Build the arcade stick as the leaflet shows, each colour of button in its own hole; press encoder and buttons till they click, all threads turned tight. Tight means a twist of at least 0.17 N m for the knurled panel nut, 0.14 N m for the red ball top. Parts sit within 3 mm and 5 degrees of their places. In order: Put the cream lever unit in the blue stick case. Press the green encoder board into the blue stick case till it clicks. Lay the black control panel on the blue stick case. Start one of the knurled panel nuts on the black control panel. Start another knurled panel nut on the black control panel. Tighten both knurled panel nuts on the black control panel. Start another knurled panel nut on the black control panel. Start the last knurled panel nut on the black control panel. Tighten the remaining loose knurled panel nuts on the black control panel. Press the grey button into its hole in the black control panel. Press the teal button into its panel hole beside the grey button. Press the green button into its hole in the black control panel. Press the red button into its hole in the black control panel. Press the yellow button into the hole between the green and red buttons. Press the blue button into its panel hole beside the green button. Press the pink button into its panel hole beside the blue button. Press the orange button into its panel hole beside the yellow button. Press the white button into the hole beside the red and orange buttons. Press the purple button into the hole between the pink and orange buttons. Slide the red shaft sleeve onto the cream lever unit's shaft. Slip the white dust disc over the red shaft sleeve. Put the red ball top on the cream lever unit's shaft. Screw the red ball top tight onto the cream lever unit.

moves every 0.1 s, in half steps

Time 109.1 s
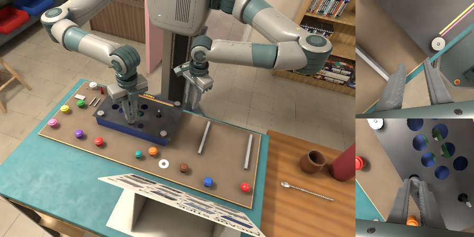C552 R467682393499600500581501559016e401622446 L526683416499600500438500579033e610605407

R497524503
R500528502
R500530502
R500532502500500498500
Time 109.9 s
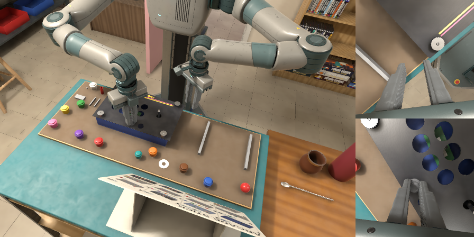C552 R466690393500600500581500559016e401626447 L526683416499600500438500579033e610605407

R500508502
R500502502
R500496502
R501492502
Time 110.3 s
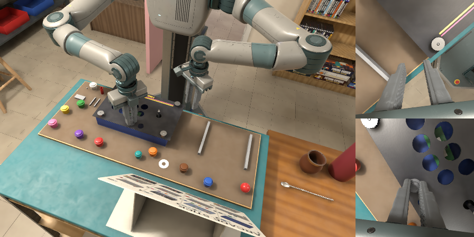C552 R466690393500600500581500559016e401626447 L526683416499600500438500579033e610606407

R501490502
hold
hold
R501494502500500500510
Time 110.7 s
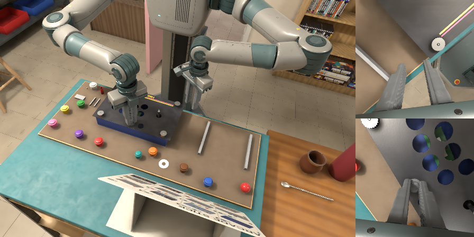C552 R466690393500600500581500559016e401626447 L526683415499600500438500579033e610605407

R501496502500500500508
R500492502
R497486503 L498498501
R495472503 L490494491500498500500
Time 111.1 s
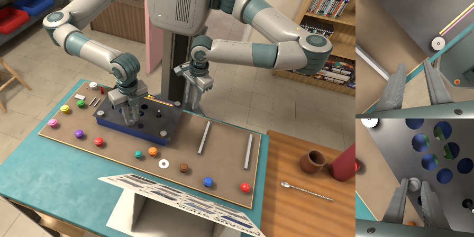C552 R467688393500600500581500559024e401625447 L526683416499600500438500579033e610605407

R488462507500500500514 L476490480500494500500
R469462517 L455488454500486500500
R444470530 L432490430500480500500
R412482543 L414494412498474500500e418496466
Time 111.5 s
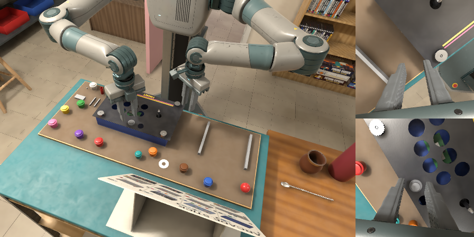C552 R464684394500600500581500559038e397623448 L522682411499600500435499576033e605605405

R389490554 L402498401498472500500e405498465
R377498561 L399502396498470500500e397500467
R373506566500500500500 L400506394498470500500e394506471
R371510566 L398504392498468501500
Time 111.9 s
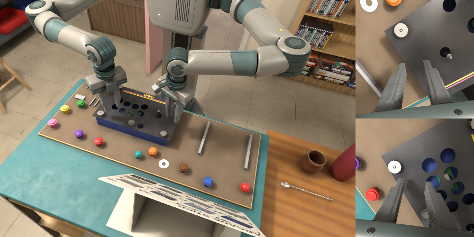C552 R445683403500600500581500559038e381622459 L505682393500600501423500563033e589605400

R371512566 L398504392498468501500
R371514566 L400508392498468501500
R371516566 L402514394498470501500
R376522563 L407524398498472501500
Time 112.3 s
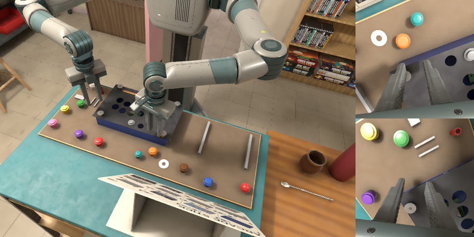C552 R427685412500600500581500559038e366623475 L491683378500600501414499551033e571607397

R388526558 L415530408496474501500
R413530545 L436536431496480501500
R441528531 L459536455
R469520517 L483526477498494501500
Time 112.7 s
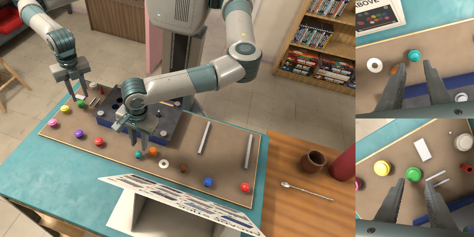C552 R410689421500600500581500559038e357625489 L478688365500600501408500539033e556611397

L496514489
hold
hold
hold
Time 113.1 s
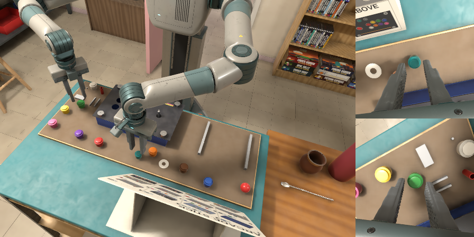C552 R407691422500600500581500559038e356625490 L476691362499600500407500538033e554612397

hold
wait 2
R506498501 L504498501
hold
L504498501
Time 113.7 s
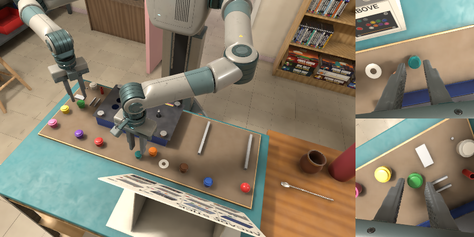C552 R407691422500600500581500559038e357625490 L476691362499600500407500538033e554612397

R504498501
hold
hold
R502508500 L503510503
R501520502 L503522503
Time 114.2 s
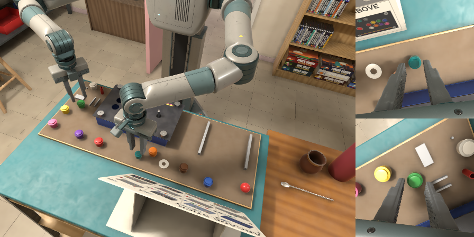C552 R408692422500600500581500559038e357625490 L477692362499600500407500538033e555612397

R501528502 L503530503
R501530502 L501530502
R501526502 L501524502
R501518502 L501518502
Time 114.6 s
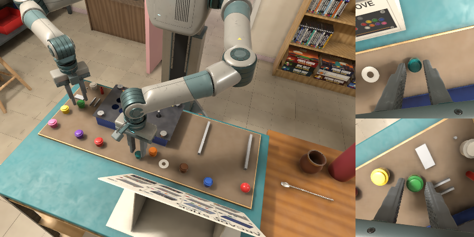C552 R407697422500600500581500559038e357628490 L476696362499600500407499538033e554615397

R501510502 L501512502
R502504500500500500462 L501504502500500500468
R502500500
R502496500
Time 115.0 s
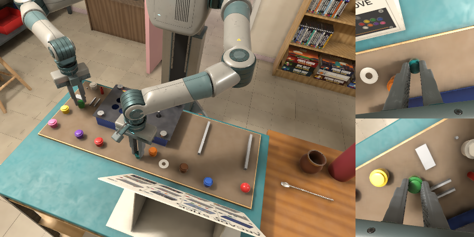C552 R407698422500600500581500559023e357629490 L476698363500600500407500538017e554616397

L504496501
L504494501
R501490502 L504488501
R501480502 L501478502498498500500
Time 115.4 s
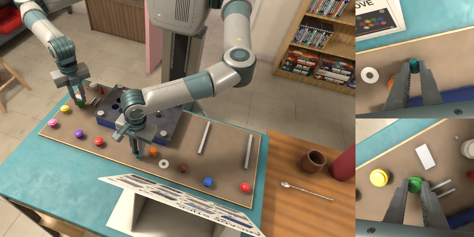C552 R407697422500600500581500559023e357628490 L477697362500600500407500537017e554616397

R501462502 L501454506498496500500
R503446503 L501432513500490500500
R504440501 L501420529500474500500
R504446501e502482490 L501418549500456500500e513450499
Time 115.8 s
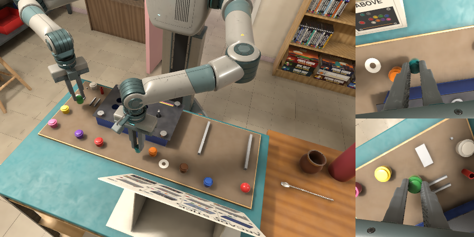C552 R408690422500600500581500559023e357625490 L476687365500600499404500530017e556611397

R502462500e499478494 L500434576500430500500e519454498
L500448595502410500500
L501470609502398500500
L500484613502396500500
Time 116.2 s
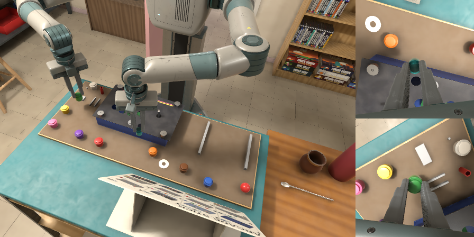C552 R408686422500600500581500559023e356622490 L476679379500600499401500483017e559604397

L501498593502414500500
L503508566502438500500
L503510538
L504508519502484500500
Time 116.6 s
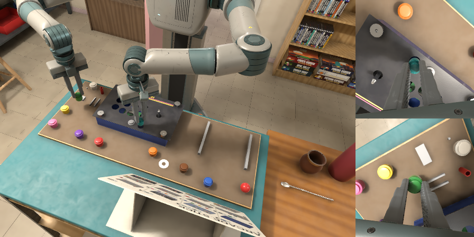C552 R407686422500600500581500559023e356622490 L476680389500600499412500452017e561603397

L503502507
hold
hold
L500506502
L500514502
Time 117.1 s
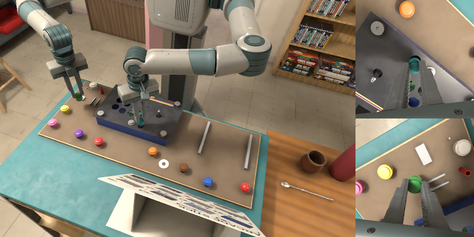C552 R407686422500600500581500559023e356622490 L476681390500600500413500450017e561604397

L500522502
L501522502
L501526502
L503528503
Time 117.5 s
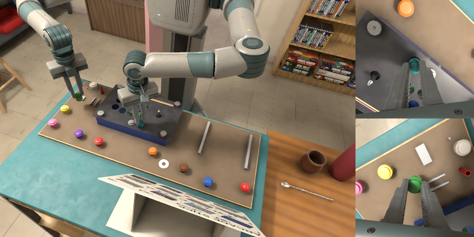C552 R407686422500600500581500559023e356622490 L476685390500600500413500450017e560606396

L504530501
L502530500
L501526502
L501522502
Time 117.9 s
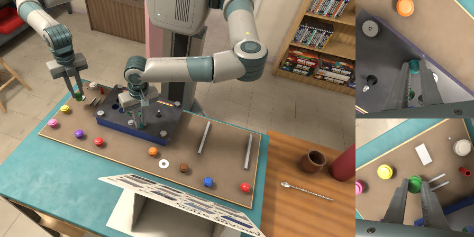C552 R407686422500600500581500559023e356622490 L476689390500600500413500450017e560609396

L501516502
hold
L501508502
L501502502
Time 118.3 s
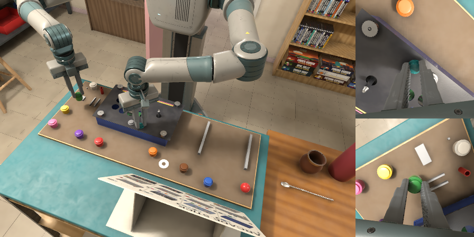C552 R408686422500600500581500559023e356622490 L476689390500600499413500450017e560609396

R502498500 L501496502
L501492502
L501490502
hold
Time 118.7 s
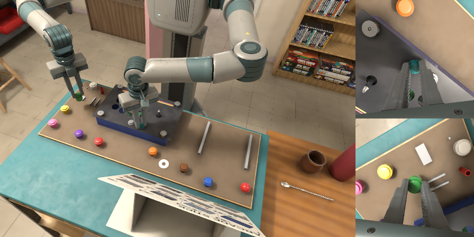C552 R408686422500600500581500559023e356622490 L476689390500600499413500450017e560609396

hold
L501494502500500500510
R503496503 L501496502500500500507
R513486499 L503492503
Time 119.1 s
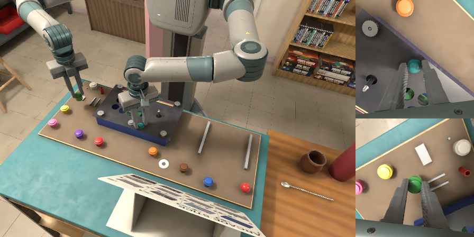C552 R408686422500600500581500559023e356622490 L476689390500600499413500450024e560609396

R526478494 L504486501
R559470483 L504474499
R592468475 L510466492500500500514
R620470469 L525468473
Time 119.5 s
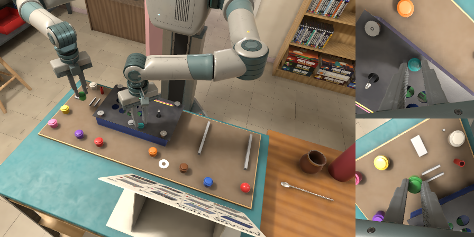C552 R412683421500600500581500559023e359621484 L476687390500600499413500450025e561607396

R636474464 L545476449e531484501
R643480462e586498397 L568486422
R645486461e592498400 L583492403
R641490462 L589494394
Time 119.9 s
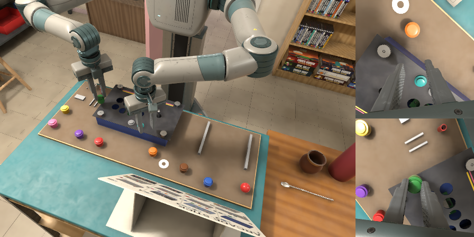C552 R433680414500600501581500559023e372621468 L483683381500600500413500450038e567604397

R632498466 L588500398
R603504475 L572502414
R570508484 L555500435
R539508493 L532498462
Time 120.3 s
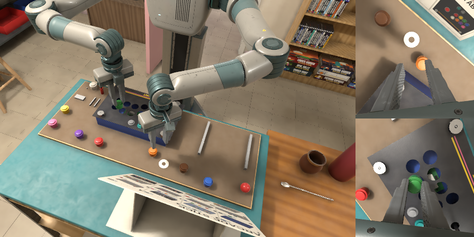C552 R454680408499600501581500559023e385621457 L497683364500600500413500450038e574605397

hold
hold
hold
hold
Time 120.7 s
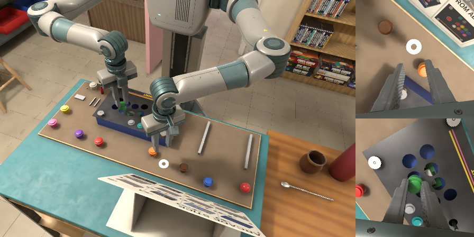C552 R456680408500600500581500559023e386622455 L498683361500600500413500450038e575605397

hold
hold
R497500503 L497498503
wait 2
R497498503
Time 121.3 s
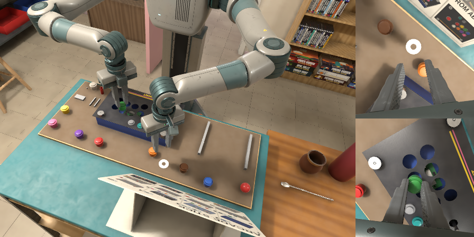C552 R456681408500600500581500559023e386622456 L498683361500600499413500450038e575605397

hold
hold
hold
R500506502
R501514502
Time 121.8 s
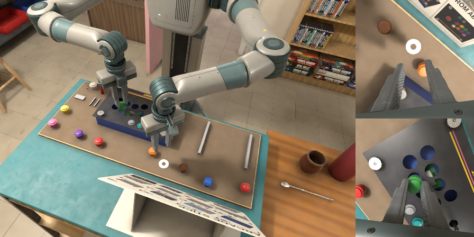C552 R455681408500600500581500559023e386622456 L498683361500600500413500450038e575605397

R501522502
R501522502
R500526502
R500528502
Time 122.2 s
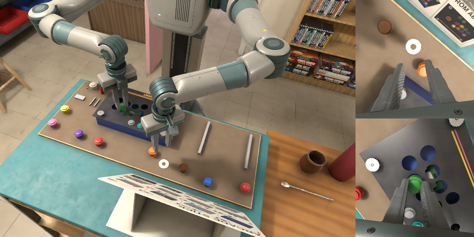C552 R456685408500600501581500559023e386624456 L498683361500600500413500450038e575605397

R500530502
R500530502
R501526502
R499522504
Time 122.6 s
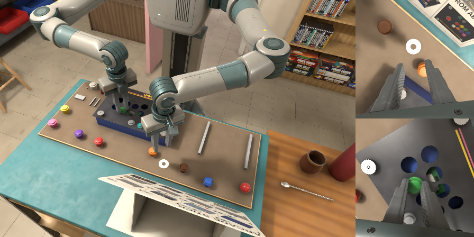C552 R456689408500600501581500559023e386627456 L498683361500600500413500450038e575605397

R500516502
R500514502
R500508502
R500502502
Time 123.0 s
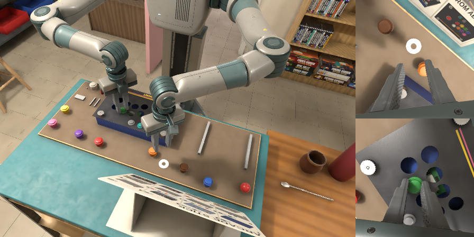C552 R455690408500600500581500559023e386627457 L498683362500600499413500450038e575605397

R500496502
R500490502
hold
hold
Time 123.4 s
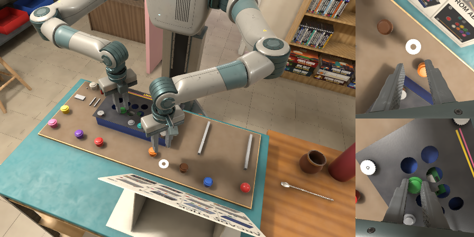C552 R455690408500600500581500559023e386627457 L498683361500600500413500450038e575605397

hold
R501494502500500500510
R501496502498500500507
R501490502
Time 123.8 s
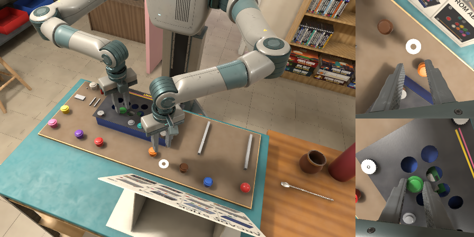C552 R456689408500600500581500559030e386627457 L498683362500600499413500450038e575605397

R499486504500500500500 L498500501
R495474503 L485502505
R486466505500500500508 L467502509
R462470512 L434506517
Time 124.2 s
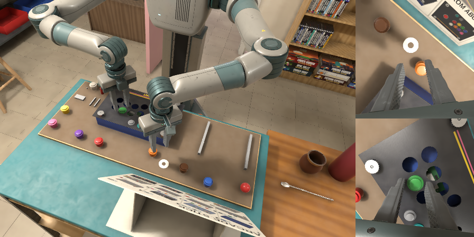C552 R455685408500600500581500559038e385625457 L495684362500600500413500450038e573605397

R432476519 L406510523
R397484525 L380514529
R373490532 L367514530
R360496537 L361514531
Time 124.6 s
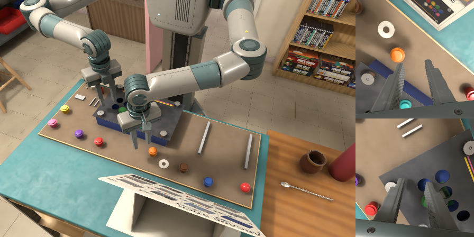C552 R439683412500600500581500559038e376623465 L477686366501600500413500450038e558607397

R357498538 L361514531
R355500538 L361516531
R355500538 L363516531
R358500536 L365516532
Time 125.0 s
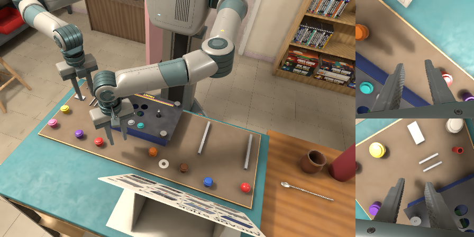C552 R419683417501600499581500559038e362622481 L458688370501600500413501450038e537610400

R366500536 L374514530
R390500529 L397510525
R419498522 L426508517
R454498512 L458504511
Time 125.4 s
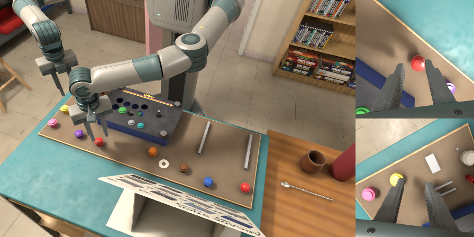C552 R398684422501600500581500559038e354621494 L438691374501600500413501450038e518613407

hold
R495498503
hold
hold
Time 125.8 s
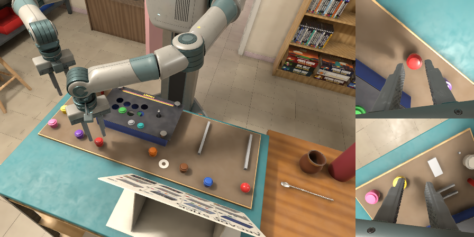C552 R397684423500600500581500559038e353621496 L437691375500600500413500450038e515613408

hold
hold
R504496501 L504496501
R504496499 L506496501
hold
